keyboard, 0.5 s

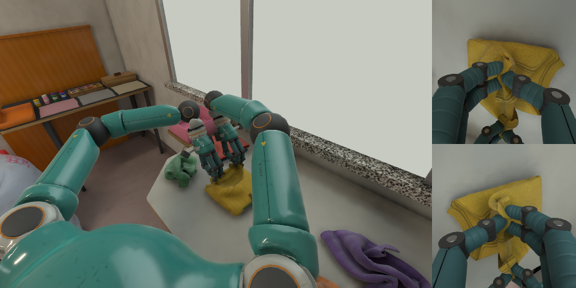R 35 507 623, 27 90 -35, 58 -44 -69, 0, tips 0 -5 142, 12 9 145, -12 9 145. L -43 505 551, 29 89 -35, -57 45 68, 0, tips 0 5 142, 12 -8 145, -12 -8 145. Base. Camera 598, -4 56 83, 100 8 0

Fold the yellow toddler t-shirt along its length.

R> a8 f16 w9 k3 q1 l2 L> a6 f16 w7 k4 q1 l2
